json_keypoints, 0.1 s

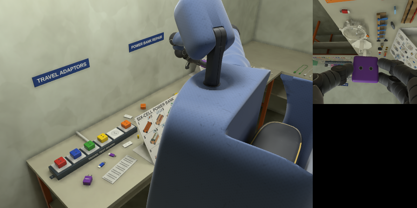R 582 -1113 324, -29 -79 -54, 94 -34 -1, 43, tips 0 -32 176, 15 33 178, -15 34 178. Base. Camera -180 571 1134, 49 -69 -54, -82 -57 -1
{"arm": {"points": [616.6, -1018.6, 389.3, 552.5, -1102.8, 324.6, 611.6, -1124.1, 324.3], "thumb": [0.0, -31.7, 175.6], "index": [15.2, 33.5, 177.8], "middle": [-15.2, 33.7, 177.7]}, "base": [0.0, 0.0, 0.000]}

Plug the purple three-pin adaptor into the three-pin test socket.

{"arm": {"points": [617.2, -1017.7, 389.9, 560.0, -1104.4, 325.1, 605.2, -1120.6, 324.8], "thumb": [0.0, 5.8, 159.1], "index": [15.2, 0.5, 165.8], "middle": [-15.2, 1.7, 166.7]}, "base": [0.3, 62.0, -0.035]}
